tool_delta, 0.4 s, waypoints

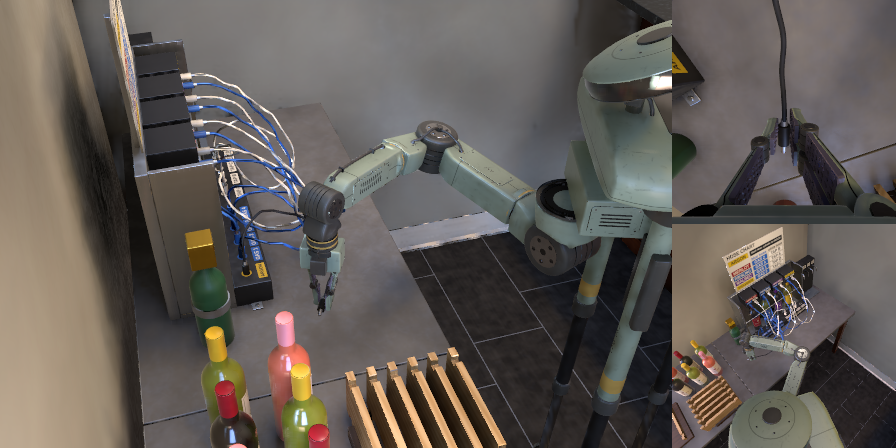R -56 1070 1096, -2 100 -3, 98 2 -19, 14. Base. Camera 1924, -2 62 78, 100 3 0

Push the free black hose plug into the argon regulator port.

R499487389508504556486 B500500500
